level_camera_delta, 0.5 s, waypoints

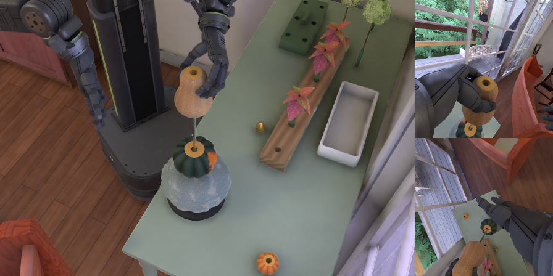R -162 690 590, 92 35 -19, -39 88 -27, 41, tips 58 74 73, 29 123 78, 5 132 82, -19 125 78, -41 104 69. L -29 700 634, -63 59 -51, -64 -1 77, 49, tips 13 -10 104, 17 -70 105, 3 -73 105, -11 -73 102, -23 -67 92. Base. Camera 1179, 0 82 58, 100 0 0

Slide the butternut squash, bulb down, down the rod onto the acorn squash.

R500500500t499500500i500499501m500500500r500499501l500499501 L500594500500500500485t501472494i500516498m500510499r501505500l500500500 B500500500
